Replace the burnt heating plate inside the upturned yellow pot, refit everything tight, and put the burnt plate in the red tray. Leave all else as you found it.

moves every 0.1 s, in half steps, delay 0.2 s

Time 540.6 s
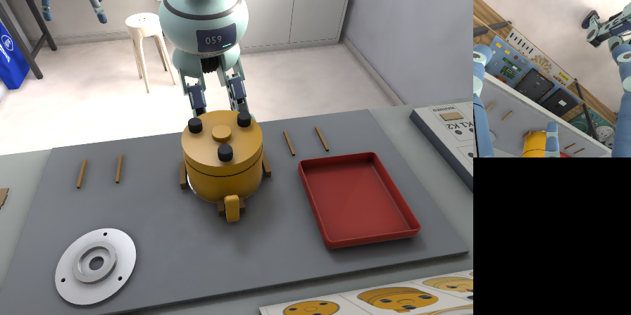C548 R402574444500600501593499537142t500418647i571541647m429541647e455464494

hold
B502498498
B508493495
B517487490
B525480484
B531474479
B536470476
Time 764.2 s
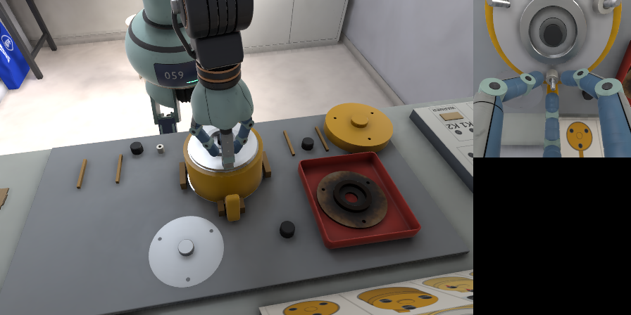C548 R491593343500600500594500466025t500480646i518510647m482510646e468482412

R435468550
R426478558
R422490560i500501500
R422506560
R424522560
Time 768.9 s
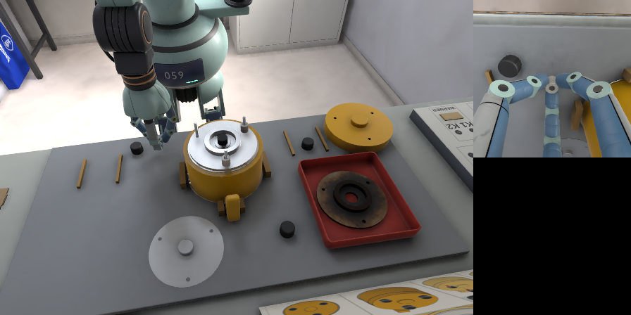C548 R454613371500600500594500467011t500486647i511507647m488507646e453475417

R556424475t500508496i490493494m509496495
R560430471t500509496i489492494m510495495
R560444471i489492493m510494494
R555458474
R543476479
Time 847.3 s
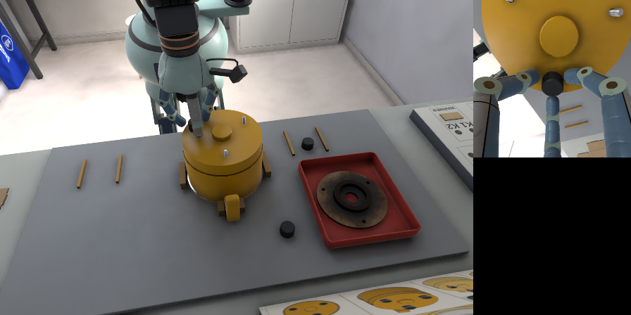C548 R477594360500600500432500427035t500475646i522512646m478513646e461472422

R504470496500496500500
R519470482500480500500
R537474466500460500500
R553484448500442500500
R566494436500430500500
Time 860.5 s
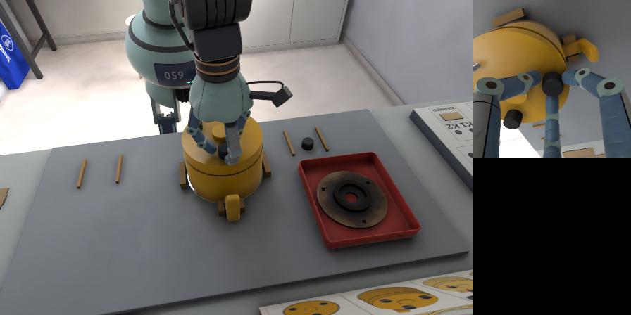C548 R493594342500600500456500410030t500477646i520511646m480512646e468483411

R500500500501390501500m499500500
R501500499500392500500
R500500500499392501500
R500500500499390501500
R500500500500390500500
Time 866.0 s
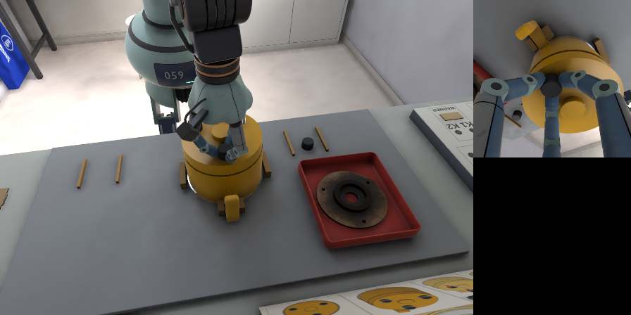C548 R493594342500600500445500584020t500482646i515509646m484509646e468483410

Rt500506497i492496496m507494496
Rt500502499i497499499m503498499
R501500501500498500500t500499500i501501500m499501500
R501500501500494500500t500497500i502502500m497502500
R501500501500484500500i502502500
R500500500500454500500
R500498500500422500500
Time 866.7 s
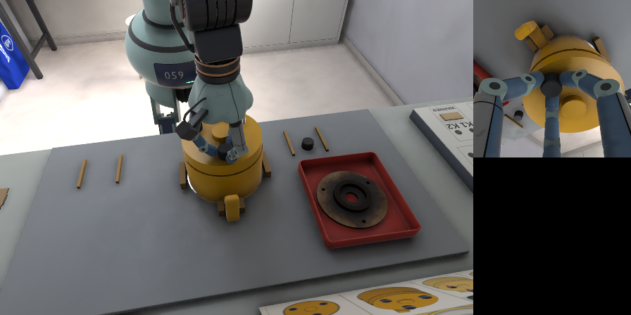C548 R493594342500600500442500582025t500479646i517510646m482510646e469483411

R500500500500402500500i501500500m499500500
R500500500500394500500t500499500i502500500m499501500
R499500499499392501500
R499500499499392501500
R500500500500390500500i501501500
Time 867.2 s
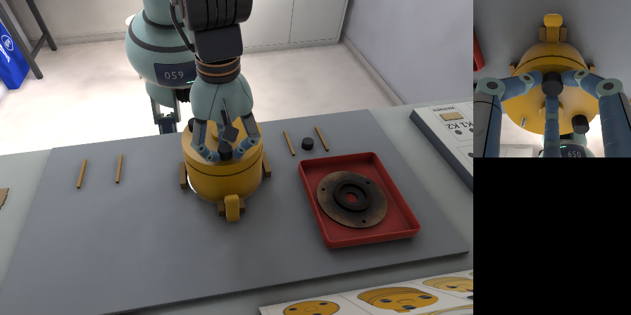C548 R493594342500600500400500504029t500478646i519511646m480511646e469483411

R500500500500392500500
R500498500500390500500m499500500
R500498500499390501500
R500500500499390501500
R500500500501392501500
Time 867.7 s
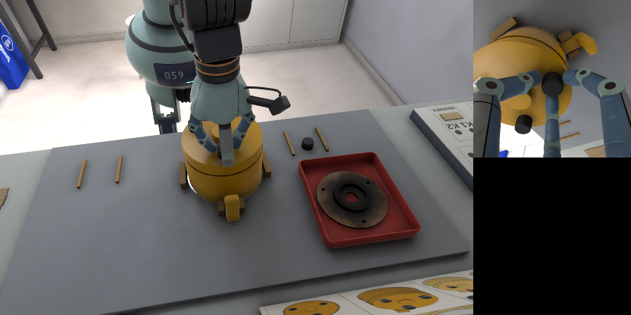C548 R493594342500600499447500415030t500477646i520512646m480511646e468483411

R500500500501390501500
R500500500500392500500
R500500500499392501500
R500500500499392501500
R500500500500392500500
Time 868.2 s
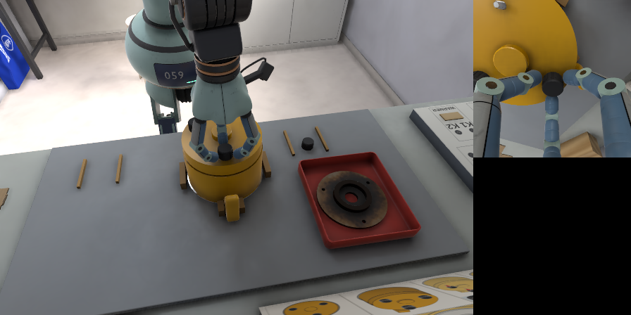C548 R493594342500600500537500407031t500477646i520512646m479511646e468483411

R500500500501392501500
R500500500500392503500
R500500500499388501500
R500500500500392500500
R500500500500392500500
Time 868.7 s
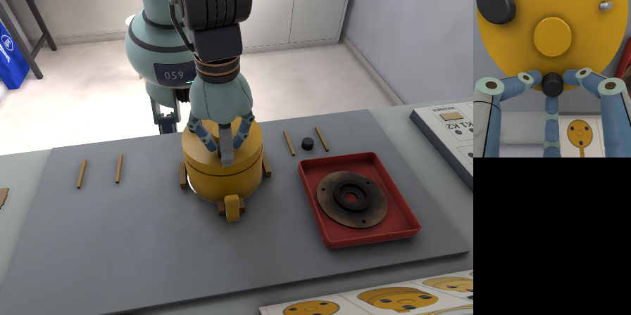C548 R493594342500600500600500496031t500477646i520512646m479511646e468483411

R500500500499390501500
R500500500499390501500
R500500500499390501500
R500500500500392500500
R500500500501398501500
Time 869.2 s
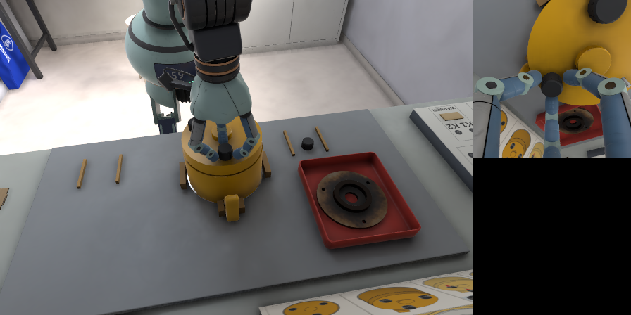C548 R493594342500600499554500584031t500477646i520512646m479511646e468483411

R500500500499410501500
R500500500499446501500
R499500501500482500500
R500500500
hold
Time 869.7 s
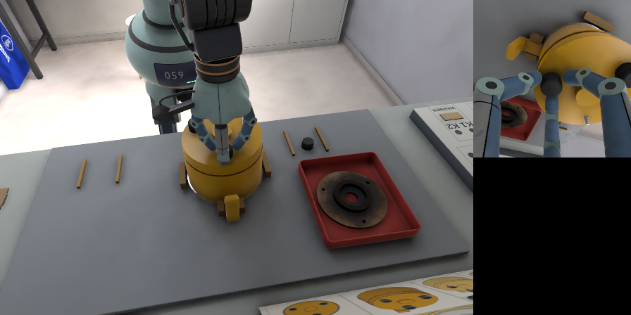C548 R493594342500600500493500600031t500477646i520512646m479511646e468483411

Rt500504500i496498500m504498500
hold
R500500500500502500500i496498500
R500500500500504500500t500498500i496497500m504498500
R500502500500504500500t500498500i496497500m502499500
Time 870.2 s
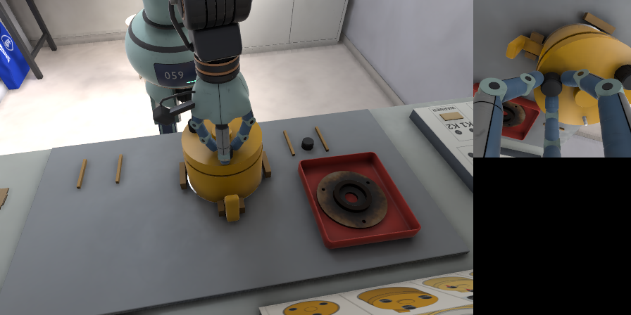C548 R493594342500600500494500600024t500480646i517510646m482510646e468483411

R500502500500510500500t500500501i500499500m501500500
R500502500500524500500t500505498i495497497m505497497
R500502500500554500500t500509497i490495495m510494495
R500500500500586500500t500511495i487493493m513492493
R500500500500606500500i487494493
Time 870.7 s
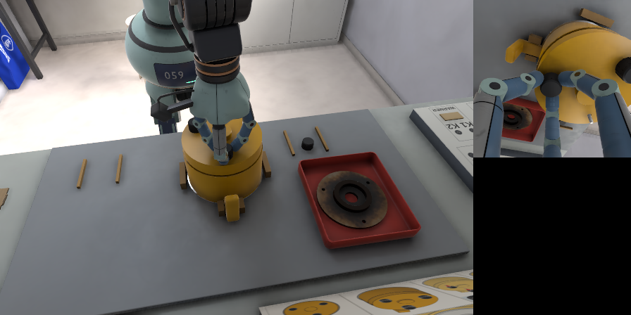C548 R493594342500600500517500599021t500481646i515508646m484510646e468483411

R500500500501614499500t500509496
R499498499500616497500
R499498499500616500500i487495494m513491493
R499500499500618500500
R500500500500616500500
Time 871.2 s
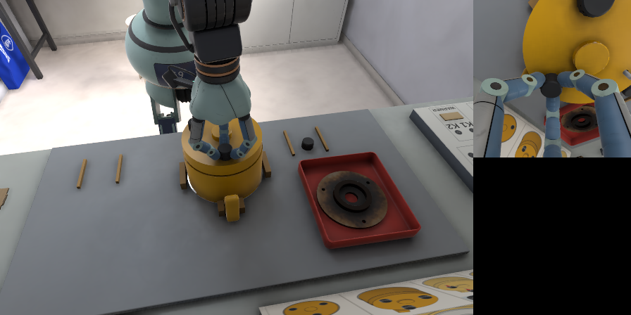C548 R493594342500600500594500533019t500482646i515507646m485510646e469483411

R500498500501618499500
R497500500500618497500
R497500500499618499500
R499498501500618500500
R499500501501616499500
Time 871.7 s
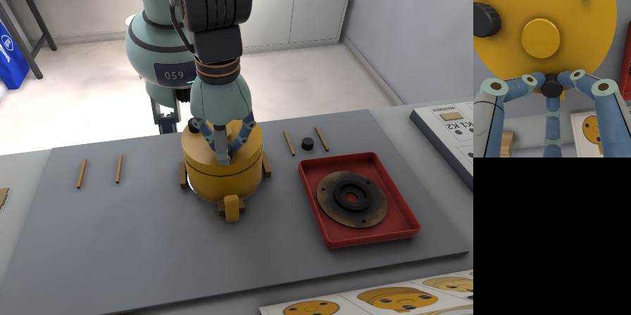C548 R493595342500600499562500422019t500482645i515508646m485510646e468483411

R499500501501616499500t500507497i486495493m512490493
R499498501501616499500
R499500501500618500500
R497500503500616500500
R498500504501616499500
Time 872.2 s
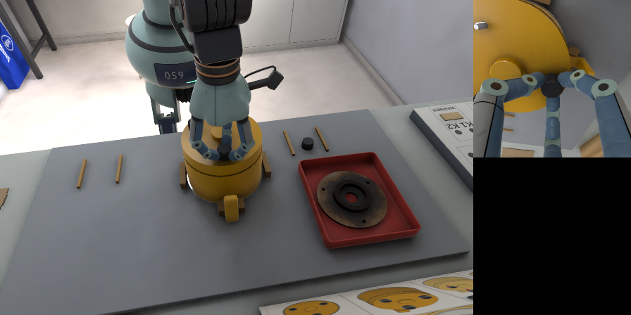C548 R493595342500600500468500405019t500482646i515508646m485510646e469483410

R498500504501616499500
R498500504500616500500
R500500503500618500500
R500500503501618499500i485496493
R501500504501616499500
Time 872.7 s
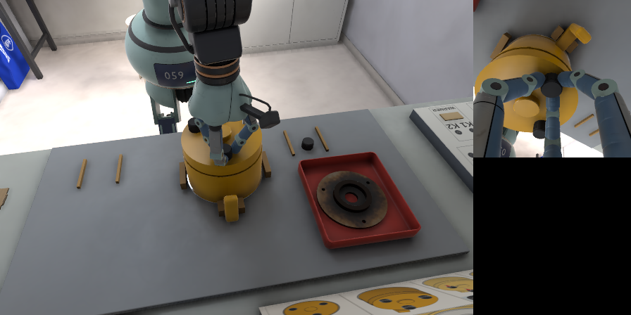C548 R492595342500600500401500487019t500482646i515508646m485510646e468483410

R501500504500616500500
R501500504500610500500
R501500504500596500500
R503500503500558500500
hold
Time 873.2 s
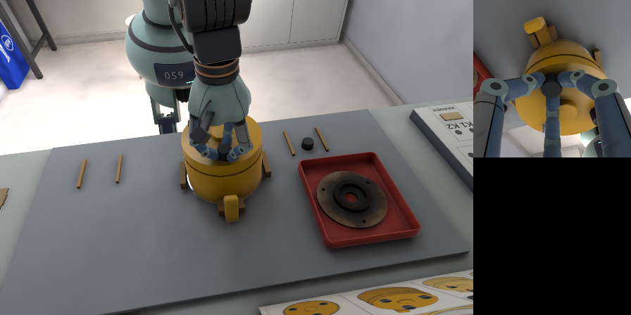C548 R492595342500600500439500579019t500481646i515508646m485509646e468483410

R501498501501502499500
hold
hold
R503500503500498500500t500506498i489497495m509494495
R503500503500496500500t500502499i496499498m503498498
R501498501500492500500t500499500i501501500m499501500
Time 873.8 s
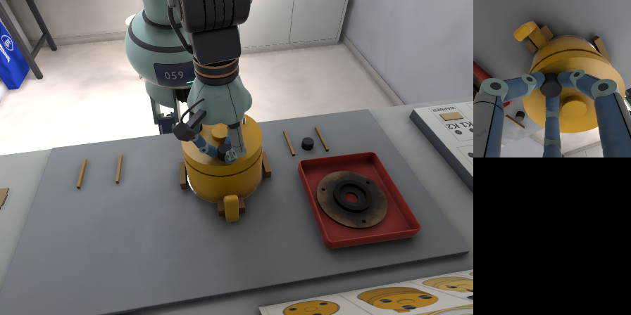C548 R492595342500600500446500584019t500481646i515508646m485509646e468483410

R501500501500484500500t500497500i503502500m497502500
R501500501500454500500
R501500501500422500500
R500498500499402501500
R499500499499392501500
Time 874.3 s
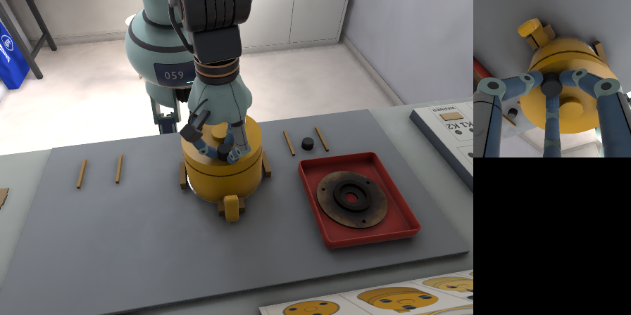C548 R493595342500600500421500561027t500478646i518510646m482511646e468483410

R500500500500390500500
R500500500500390500500
R500500500499390501500i501501500m499500500
R500500500499390501500
R500498500500390500500i501501500
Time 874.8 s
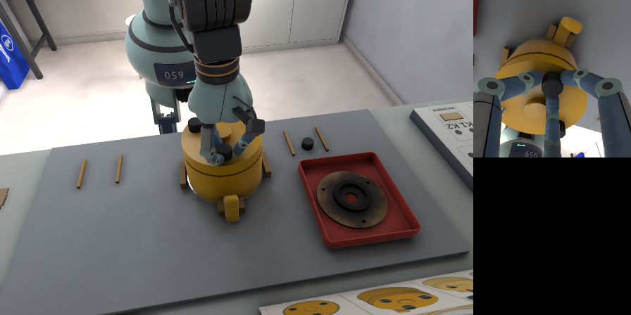C548 R492594342500600500404500473027t500478646i518510646m482511646e468483411

R499498499501392501500
R499500499501392501500t500499500i501501500
R500502500500392500500m499500500
R500500500500390500500
R500500500499392501500
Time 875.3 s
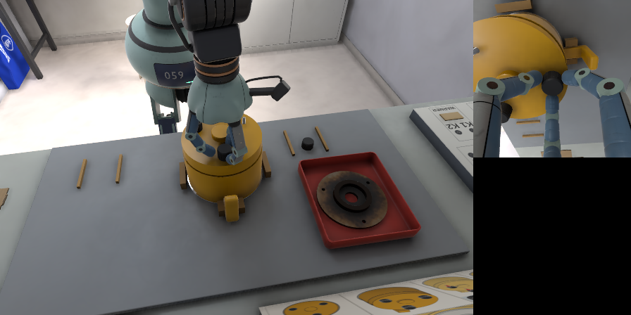C548 R492594342500600500486500401029t500477646i520511646m481511646e468483410

R500500500499390501500
R500500500500392500500
R500500500500390500500
R500500500499392501500
R500500500500392503500
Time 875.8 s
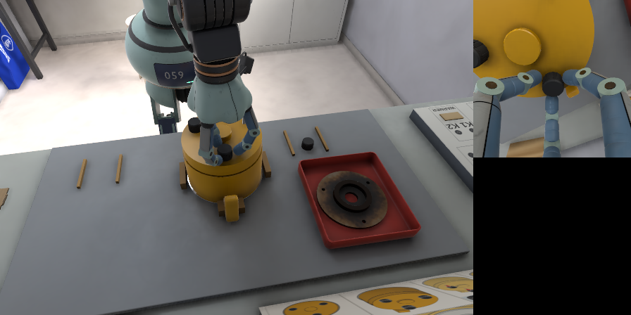C548 R492594342501600500578499438030t500477646i520512646m480511646e468483410

R500500500500390503500
R500500500500390500500
R500500500500390500500
R500500500499390501500
R500500500499392501500
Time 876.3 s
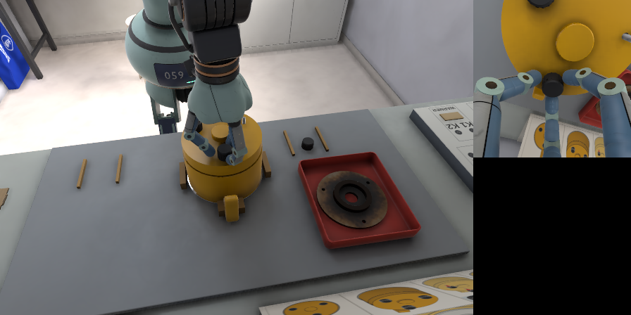C548 R492594342500600500597500526030t500477646i520512646m480511646e468483410

R500500500500390500500
R500500500500392500500
R500500500499398501500
R500500500499410501500
R500500500500448500500
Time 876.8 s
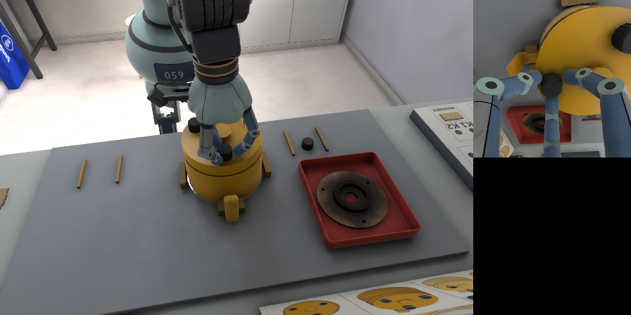C548 R492594342500600500526500596030t500477646i520512646m480511646e468483410

R500500500500484500500
hold
hold
Rt500504500i496498500m504498500
R500500500500502500500
Rt500504500
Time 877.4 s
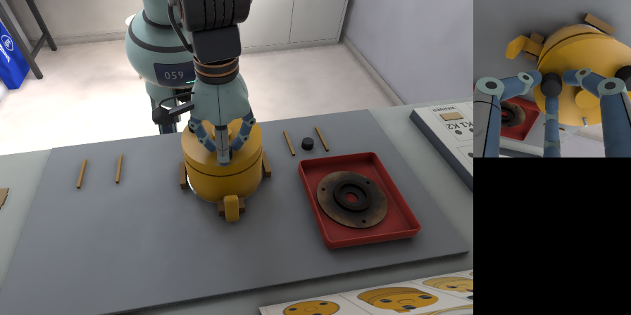C548 R492594342500600500494500600030t500477646i520511646m480511646e468483410

R500500500500504500500t500499500i496498500m500501500
R500500500500512500500i496498500
R500502500500524500500i496498500
R500502500500554500500t500504499i497498498m505497498
R500500500500586500500t500507498i493496496m508495497
